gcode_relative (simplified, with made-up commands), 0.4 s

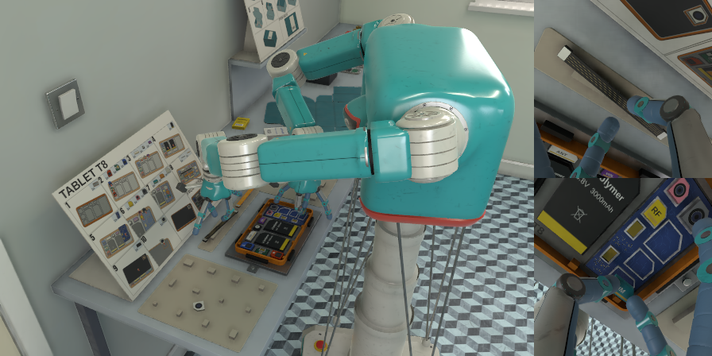R 256 -40 43, 3 -1 -100, -29 -96 0, 14, tips 0 -13 122, 76 0 121, 0 14 122, -76 0 121. L 475 17 42, -1 0 -100, 91 -41 -1, 15, tips 0 14 123, 96 0 109, 0 -14 123, -95 0 110. Base. Camera 195 958 837, 13 -81 -57, -99 -15 -1

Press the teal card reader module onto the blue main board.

T1 G91 G1 X-0.3 Y-0.2 Z-4.7 A0.0 B0.0 C-0.7 S0.0
